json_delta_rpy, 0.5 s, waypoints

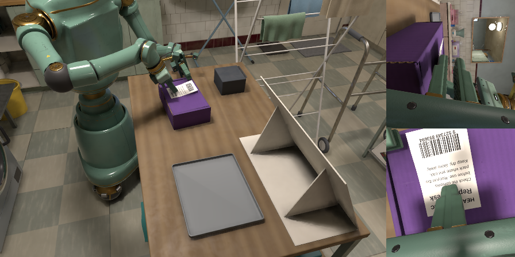R 561 -26 88, 31 36 -88, 77 -64 1, 0. L 566 71 105, 78 -63 -4, -13 -23 96, 10. Base. Camera 1109 -779 726, -38 63 -68, 86 52 0

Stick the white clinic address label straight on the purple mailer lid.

{"right": {"position": {"x": -0.5, "y": 0.1, "z": -5.2}, "rotation": {"roll": -0.1, "pitch": 0.3, "yaw": -0.1}}, "left": {"position": {"x": -6.2, "y": 5.0, "z": 1.3}, "rotation": {"roll": 0.0, "pitch": 0.2, "yaw": -0.1}}, "base": {"forward": 0.0, "left": 0.4, "turn_left": 0.0}}
